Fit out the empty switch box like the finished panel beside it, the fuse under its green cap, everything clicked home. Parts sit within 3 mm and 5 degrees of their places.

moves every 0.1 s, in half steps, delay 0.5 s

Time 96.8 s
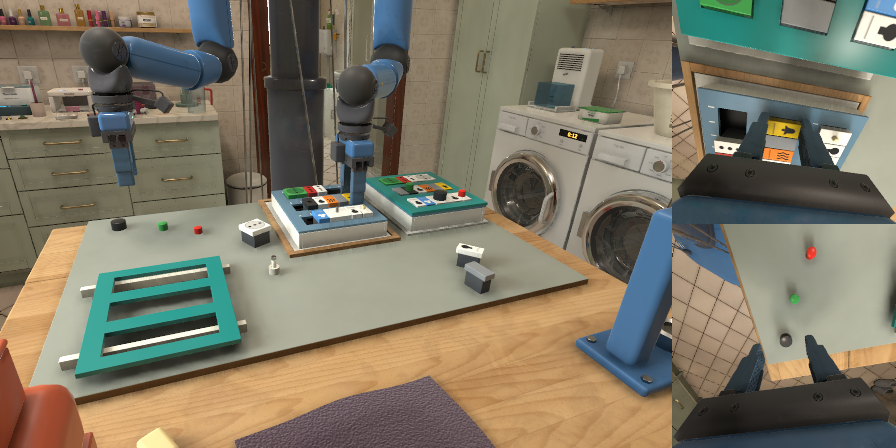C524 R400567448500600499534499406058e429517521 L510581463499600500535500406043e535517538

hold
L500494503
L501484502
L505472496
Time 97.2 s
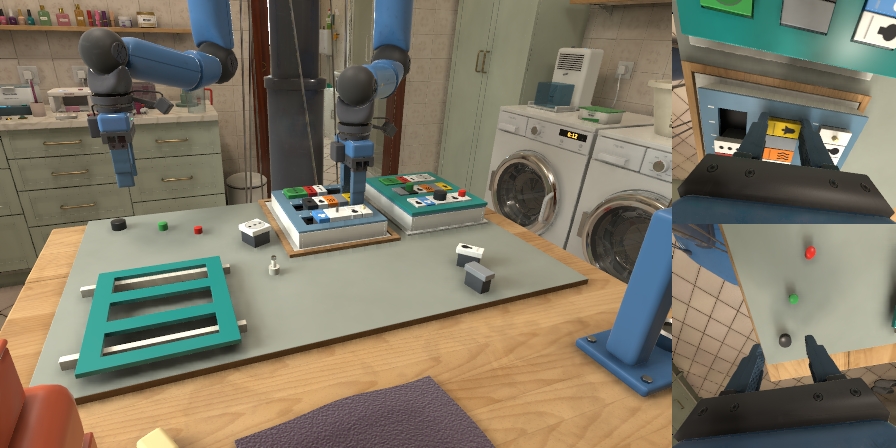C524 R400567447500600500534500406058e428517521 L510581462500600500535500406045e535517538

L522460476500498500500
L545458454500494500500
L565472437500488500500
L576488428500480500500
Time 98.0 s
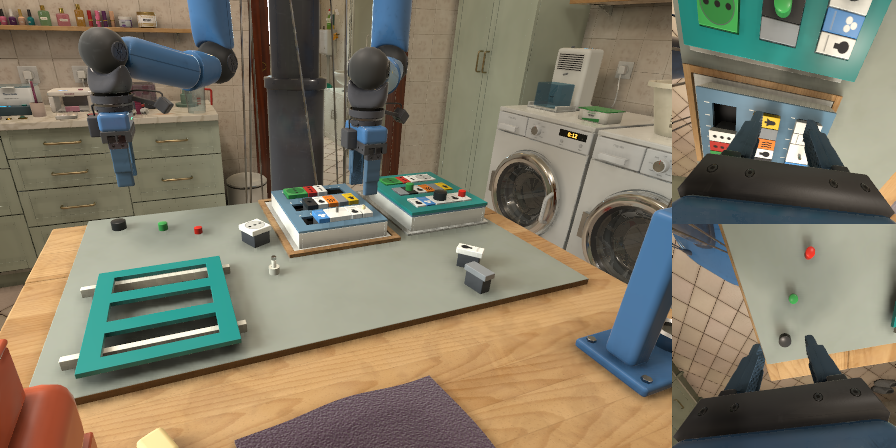C524 R400567447500600500534500406058e428517521 L517572456500600500538500408058e533517535

L582502422499454498500
L580504423499460498500
L575514430499466498500
L565526440500474500500
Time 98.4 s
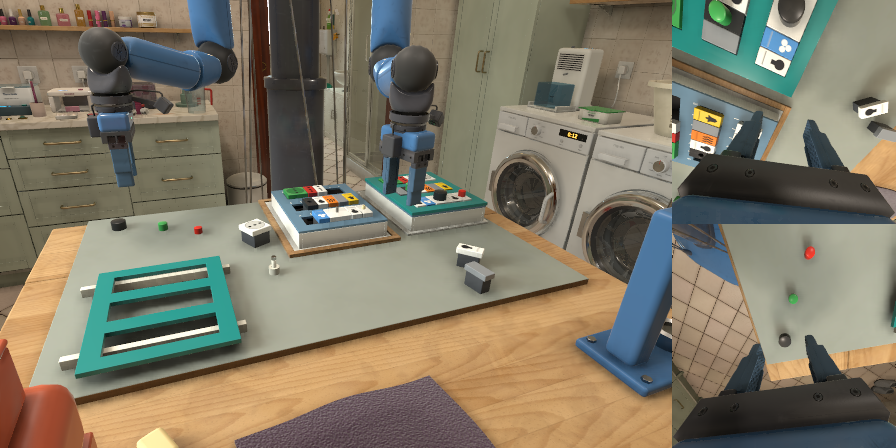C524 R400567447500600500534500406058e428517521 L535571438499600501559501419058e532517520

L539530461500482500500
L515526484499490498500
L505516496499496498500
hold
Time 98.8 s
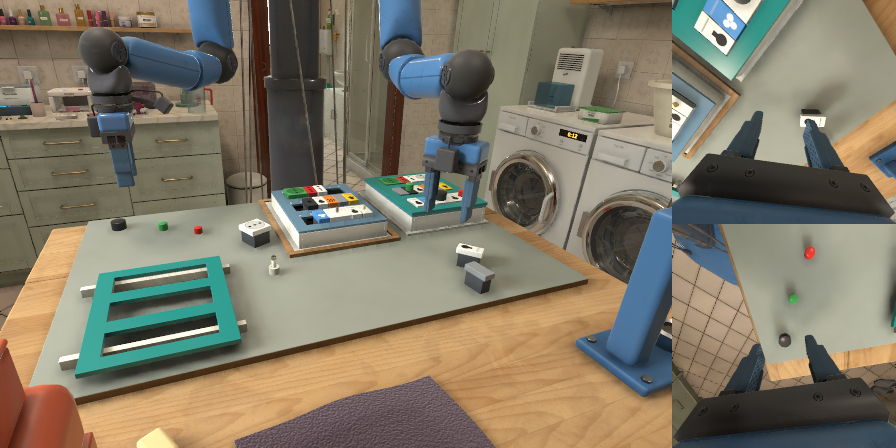C524 R400567447500600500534500406058e429517521 L553572421499600500582501443058e537513502

hold
hold
L500514500
L500526500
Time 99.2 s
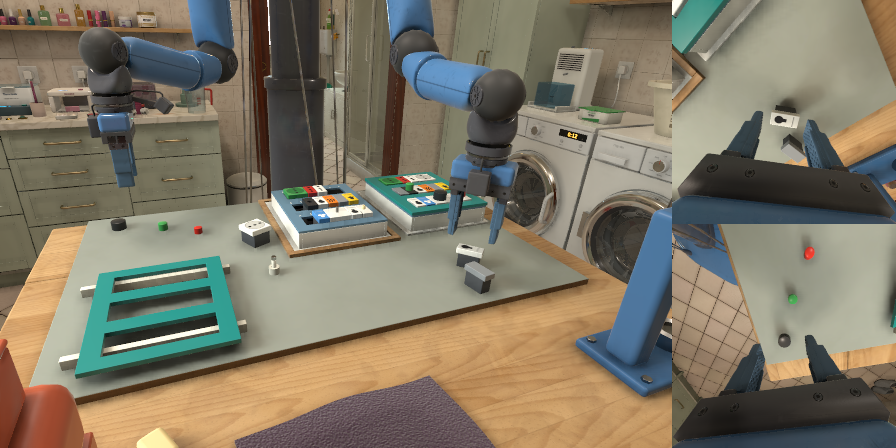C524 R400567447500600500534500406058e429517521 L560578414499600501588501453058e541509491

L500528500
L500524500500500500473
L500516500
hold
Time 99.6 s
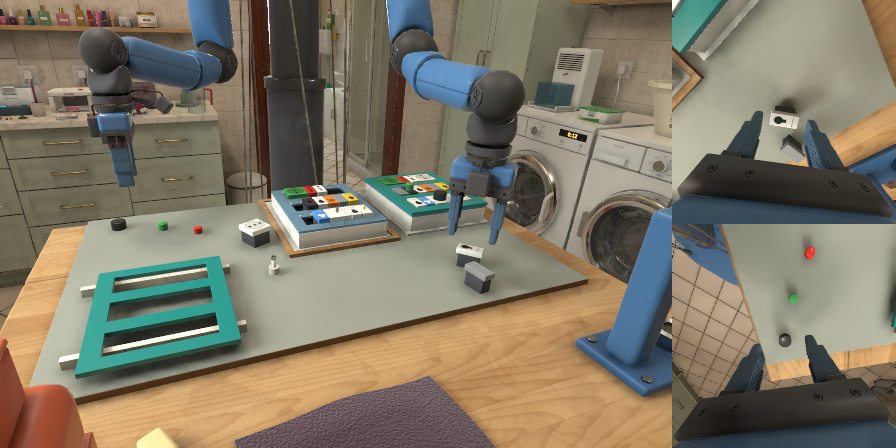C524 R400567447500600500534500406058e428517521 L560579414499600500588501453058e541509491

hold
hold
hold
L500496500
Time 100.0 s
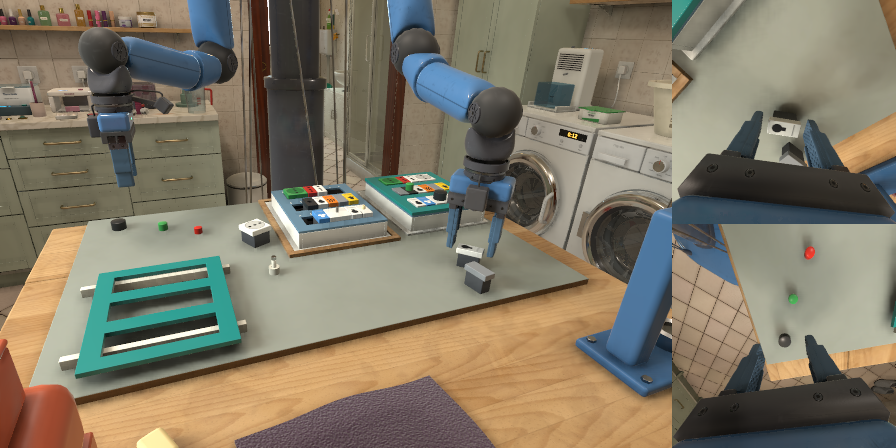C524 R400567447500600500534500406058e428517521 L560585414499600501588501453058e542508489

L500484500
L498468501
L492442503500498500500
L482422506500494500500
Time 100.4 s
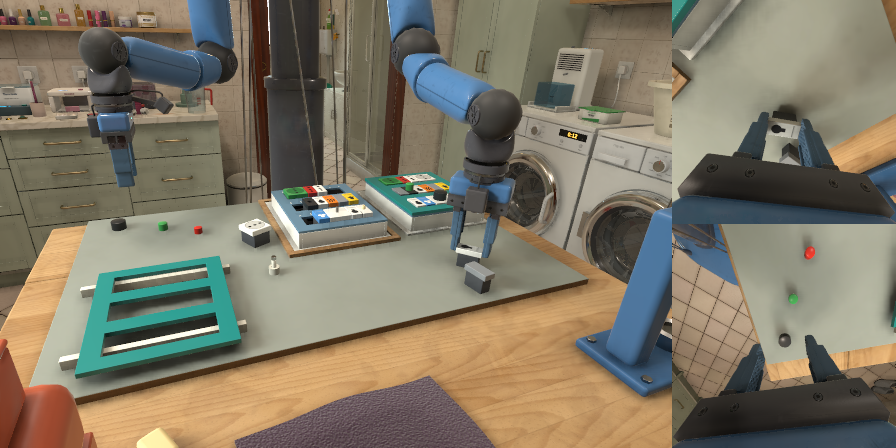C524 R400567447500600500534500406058e428517521 L561585414499600501588501453043e542508489

L454432515500478500500
L424456522500458500500
L407478526500436500500
L404494529501418502500
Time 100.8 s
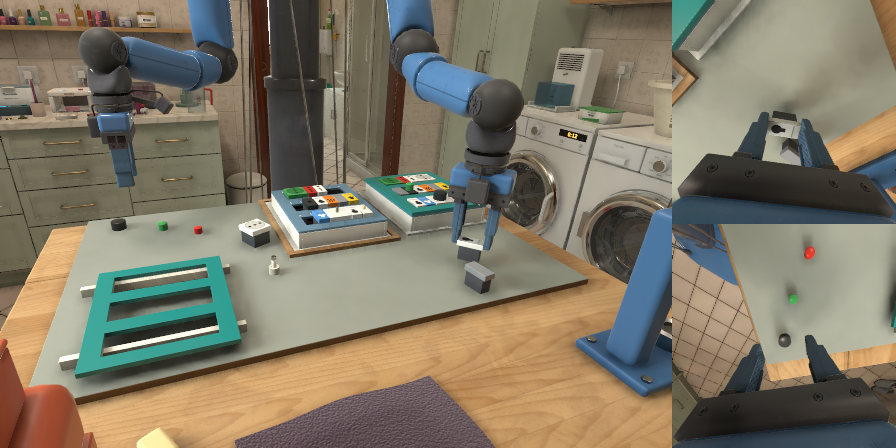C524 R400567447500600500534500406058e428517521 L560580414499600500588501453043e541509490

L406500528501410502500
L407500526501408502500
L409500525500406503500
L407502526498406501500
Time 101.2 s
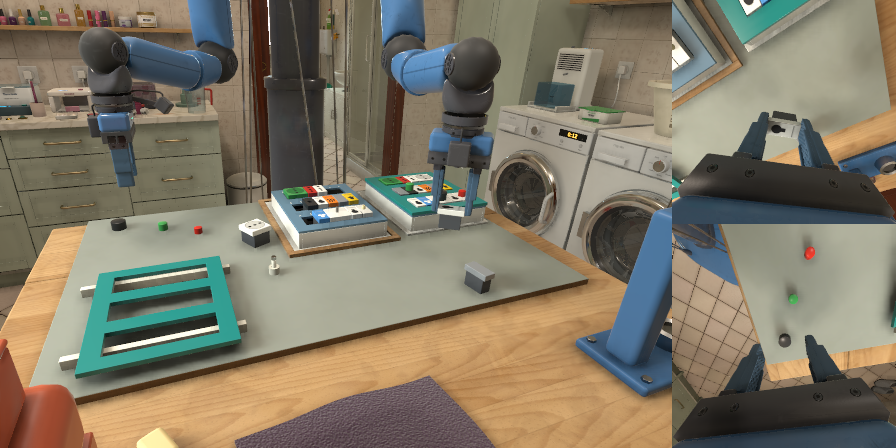C524 R400567447500600500534500406058e428517521 L548567418500600499597500476043e537511496

L407500526500406500500
L407500526501406502500
L407500526500406503500
L410502527498406501500
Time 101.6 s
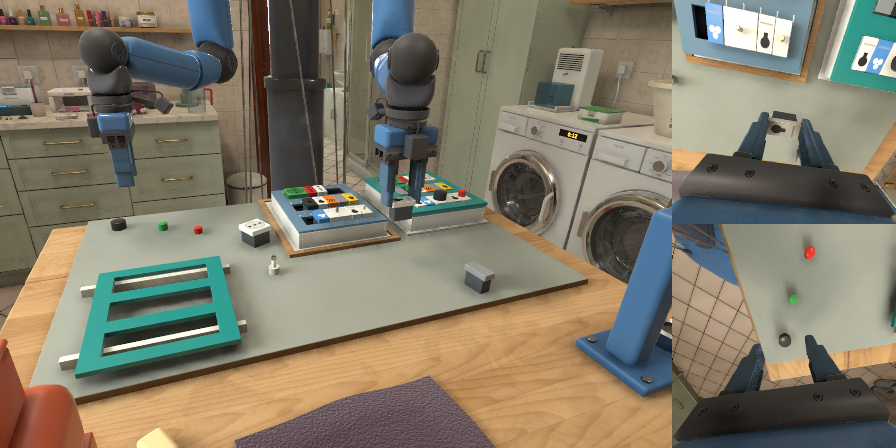C524 R400567447500600500534500406058e428517521 L527566424500600500590500543043e531514503

L416506525500410500500
L428512521501418502500
L454518512500440503500
L479518505498462501500
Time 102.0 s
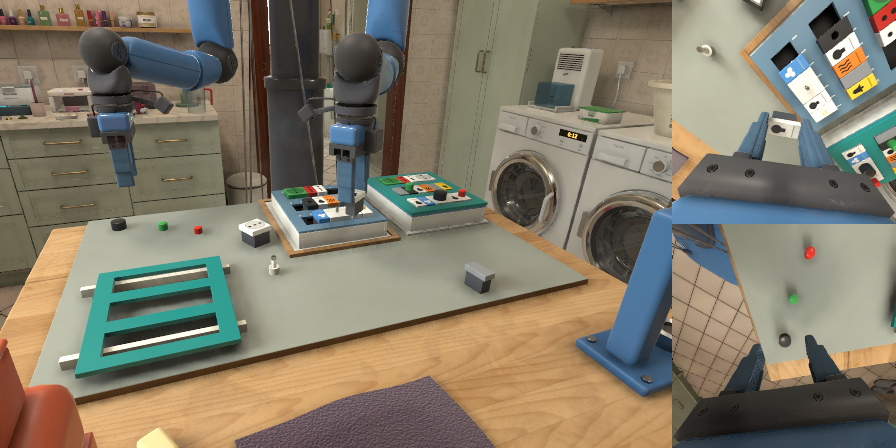C524 R400567447500600500534500406058e428517521 L506567430500600500540500592043e527515507

L494512502500480500500
hold
hold
hold
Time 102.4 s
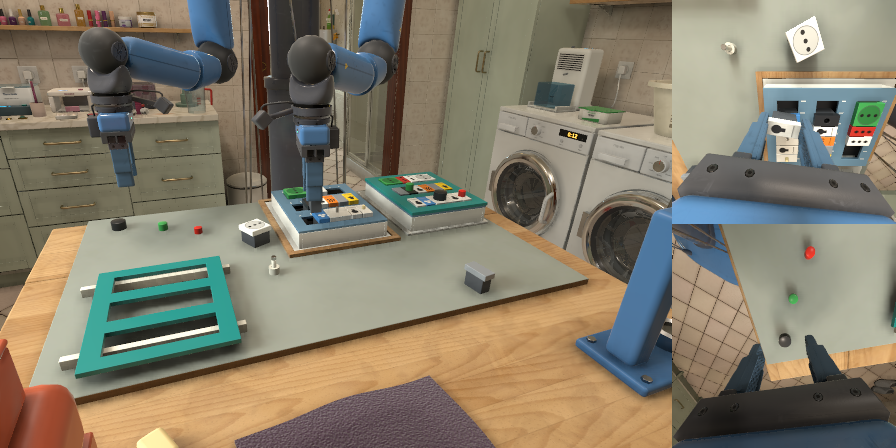C524 R400567447500600500534500406058e428517521 L489569435500600500477501597043e523515508

L501500502
L501506502
L502520499
L502532499
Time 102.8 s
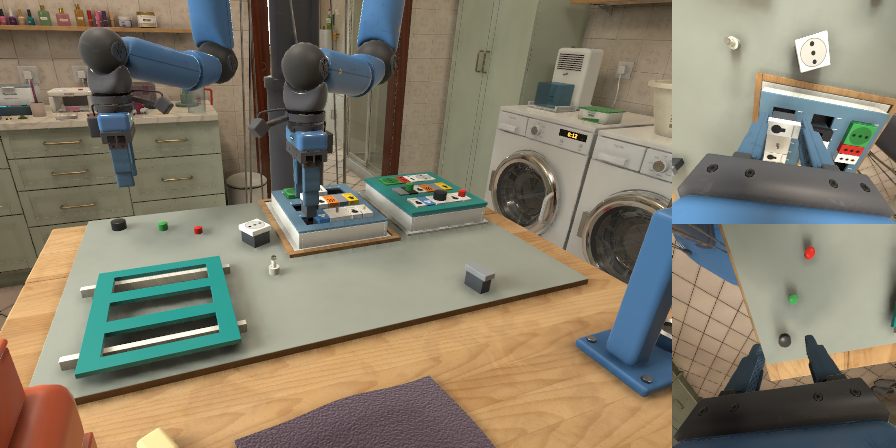C524 R400567447500600500534500406058e428517521 L488571435500600499465501594043e522515508

L500538500
L500538500
L500530500
L501524502
L500524503
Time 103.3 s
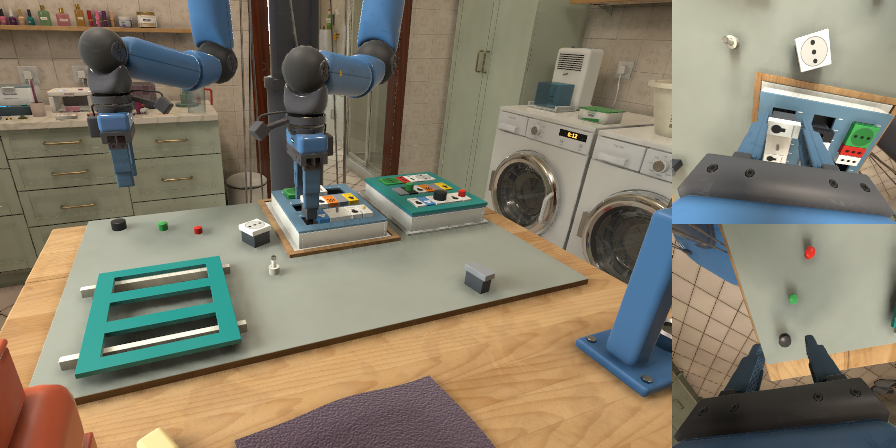C524 R400567447500600500534500406058e428517521 L488573435501600500465501594043e522515508

L501530502
L501532502
hold
hold
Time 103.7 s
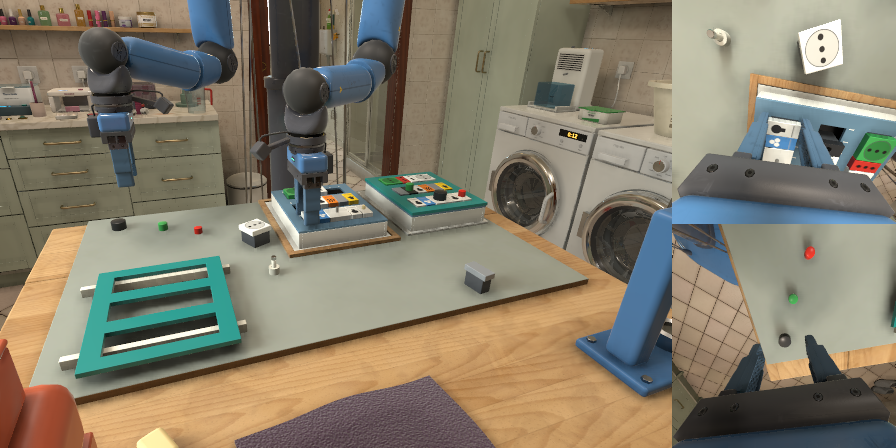C524 R400567447500600500534500406058e428517521 L488581435501600500465501594043e522514507

L501514502
L500502500501500502515
L500500500
hold
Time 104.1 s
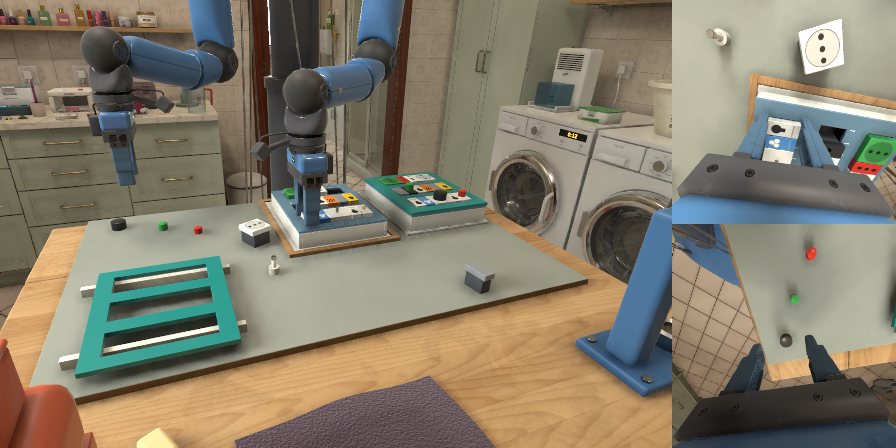C524 R400567448500600499534499406058e429517521 L488581435500600499465501594043e522514507

hold
L500494503
L501480502
L508466497
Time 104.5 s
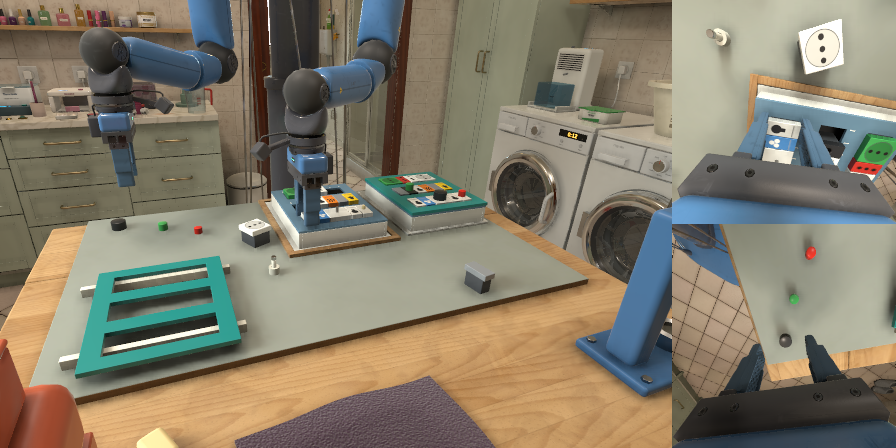C524 R400567447500600500534500406058e428517521 L488581435500600499465501594043e522515508

L536460478
L569460459500498500500
L592474446500496500500
L605492440502496499500
